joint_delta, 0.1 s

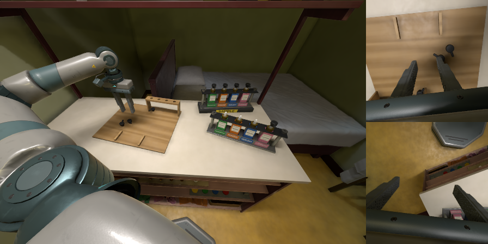R joints 117 58 -92 127 -65 98 -110, 438 -282 258, 0 0 -100, 0 100 0, 128. L joints 94 96 -83 116 -85 100 -136, 384 584 142, 0 -1 -100, -40 92 0, 46. Torso joints 685. Base. Head 34 44. Camera 121 47 554, 59 40 -70, 56 -83 0

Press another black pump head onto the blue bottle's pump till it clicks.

R502499499499501500500500 L500558420456457427415500 B500500500
